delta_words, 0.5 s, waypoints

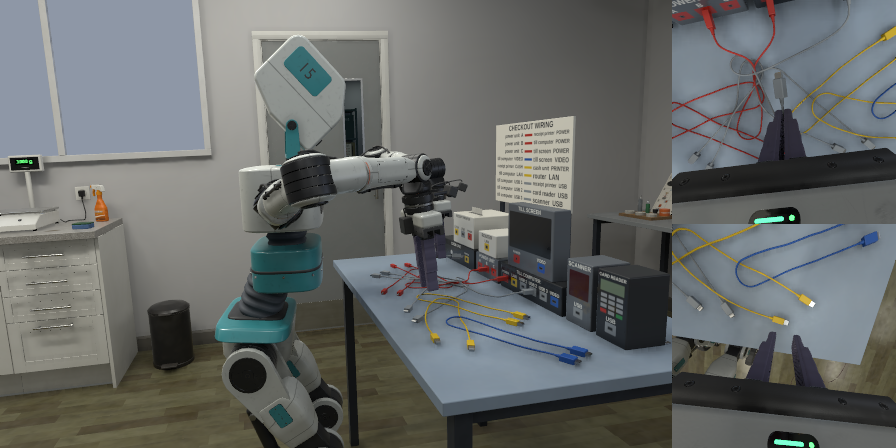R 196 300 1009, 11 99 1, 20 -1 -98, 27. L 305 320 1380, 8 100 -1, 13 -2 -99, 3. Base. Camera 444, -1 15 99, 100 5 0

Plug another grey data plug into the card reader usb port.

R right 0 tipaway 0 L right 2 near 40 tipaway 1 cw 13 close 3 B500500500
